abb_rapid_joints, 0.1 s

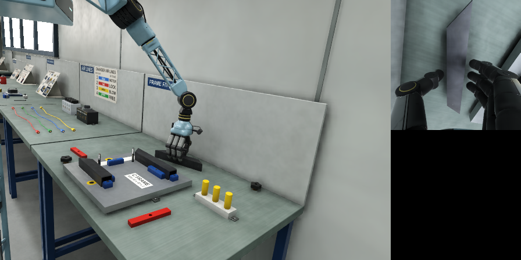R joints -57 95 -37 71 -110 -41 -48, 636 385 46, -4 -4 -100, -74 -67 6, 55, tips 0 -40 175, 30 38 178, 0 38 178, -30 38 178. Torso joints 965. Camera 277 -772 481, 34 91 -24, 94 -32 10
MoveAbsJ [-57.5,95.3,-37.3,71.3,-109.7,-40.9,-47.6], vmax, fine, tool0;
g_MoveTo 54.7;
Set_thumb [0.0,-40.3,175.4];
Set_index [30.3,38.2,177.8];
Set_middle [0.0,37.7,178.0];
Set_ring [-30.3,38.5,177.5];
Set_torso [964.6];

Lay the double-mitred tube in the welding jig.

g_MoveTo 36.8;
Set_thumb [0.0,-29.3,175.4];
Set_index [30.3,27.1,177.8];
Set_middle [0.0,27.7,177.9];
Set_ring [-30.3,27.5,177.5];
